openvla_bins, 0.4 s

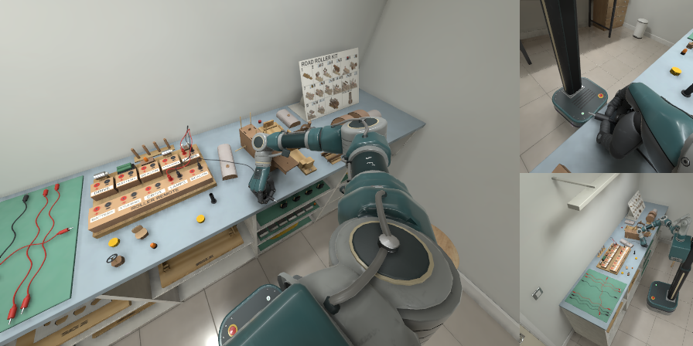R 38 104 684, 37 76 54, -58 64 -50, 0, tips 19 35 105, 19 56 106, 7 43 69, -10 40 61, -21 40 55. Base. Head -36 52. Camera 1397, 0 -62 -79

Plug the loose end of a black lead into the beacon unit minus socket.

127 121 121 128 128 128 0 128 128 128 128 128 128 128 128 124 127 129 125 127 128 126 128 128 128 128 128
